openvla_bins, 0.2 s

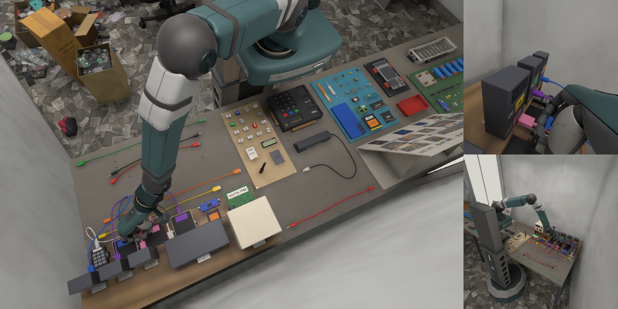R -277 262 730, 10 74 66, -94 30 -19, 0, tips 16 38 107, 19 51 108, 6 44 63. Base. Camera 1690, 3 -38 -93

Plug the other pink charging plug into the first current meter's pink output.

128 128 128 128 128 128 0 128 128 128 128 128 128 128 128 128 128 128 128
